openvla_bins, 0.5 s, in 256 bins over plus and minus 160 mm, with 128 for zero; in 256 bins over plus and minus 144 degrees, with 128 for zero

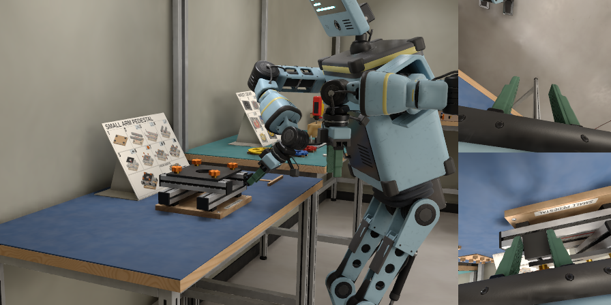R 85 93 1958, -62 67 41, -42 16 -89, 39. L 280 48 1542, -1 98 18, 13 18 -98, 48. Base. Camera 525, 1 -98 -17

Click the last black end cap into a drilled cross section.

122 127 131 128 128 128 67 128 128 128 128 128 128 111 128 128 128
